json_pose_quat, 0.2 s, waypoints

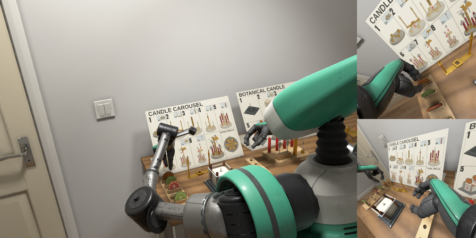R 597 -131 993, -14 76 -64, 98 18 1, 24, tips 15 27 124, 24 66 126, 7 67 125, -10 40 66, -22 39 60. L 662 215 951, 0 0 -100, -100 2 0, 16, tips 15 -31 125, 24 -62 126, 7 -62 126, -10 -40 66, -21 -39 60. Base. Camera -393 475 1561, 89 -27 -35, -32 -94 -9
{"right": {"position": [0.597, -0.131, 0.993], "rotation": [0.325, -0.578, -0.697, -0.273], "gripper": 0.024, "thumb": [0.015, 0.027, 0.124], "index": [0.024, 0.066, 0.126], "middle": [0.007, 0.067, 0.125], "ring": [-0.010, 0.040, 0.066], "little": [-0.022, 0.039, 0.060]}, "left": {"position": [0.662, 0.215, 0.951], "rotation": [0.000, 0.700, -0.715, -0.002], "gripper": 0.016, "thumb": [0.015, -0.031, 0.125], "index": [0.024, -0.062, 0.126], "middle": [0.007, -0.062, 0.126], "ring": [-0.010, -0.040, 0.066], "little": [-0.021, -0.039, 0.060]}, "base": [0.000, 0.000, 0.000]}

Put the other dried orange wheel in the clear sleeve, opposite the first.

{"right": {"gripper": 0.025, "ring": [-0.010, 0.041, 0.066], "little": [-0.021, 0.039, 0.059]}, "left": {"position": [0.672, 0.222, 0.926], "rotation": [-0.003, 0.700, -0.714, 0.001]}}
